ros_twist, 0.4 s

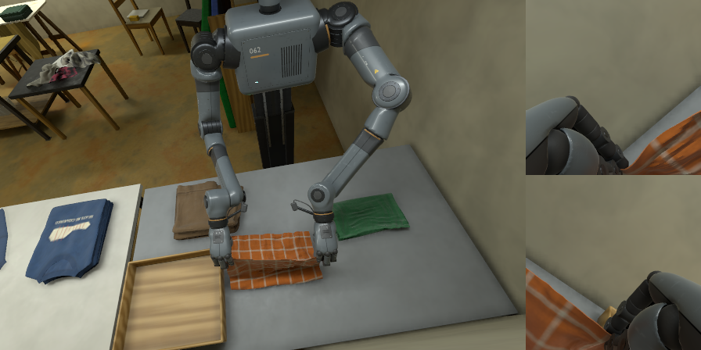R 629 -284 166, 28 -3 -96, 95 -12 28, 0, tips 14 46 122, 24 53 126, 6 54 127, -13 48 121. L 677 20 171, 29 -3 -96, -95 11 -29, 0, tips 13 -45 123, 24 -49 125, 6 -55 127, -13 -48 121. Base. Camera 873 -119 999, -57 0 -82, 16 98 -10

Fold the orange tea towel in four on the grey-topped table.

right_twist: {linear: {x: 0.076, y: 0.001, z: 0.029}, angular: {x: -0.01, y: -0.10, z: -0.03}}
right_gripper: {position: 0.000}
right_thumb: {thumb_x: 0.000, thumb_y: 0.000, thumb_z: 0.000}
right_index: {index_x: 0.000, index_y: 0.000, index_z: 0.000}
right_middle: {middle_x: 0.000, middle_y: 0.000, middle_z: 0.000}
right_ring: {ring_x: 0.000, ring_y: 0.000, ring_z: 0.000}
left_twist: {linear: {x: 0.079, y: 0.001, z: 0.030}, angular: {x: -0.01, y: -0.11, z: -0.02}}
left_gripper: {position: 0.000}
left_thumb: {thumb_x: 0.000, thumb_y: 0.000, thumb_z: 0.000}
left_index: {index_x: 0.000, index_y: 0.000, index_z: 0.000}
left_middle: {middle_x: 0.000, middle_y: 0.000, middle_z: 0.000}
left_ring: {ring_x: 0.000, ring_y: 0.000, ring_z: 0.000}
cmd_vel: {linear: {x: 0.000, y: 0.000}, angular: {z: 0.000}}
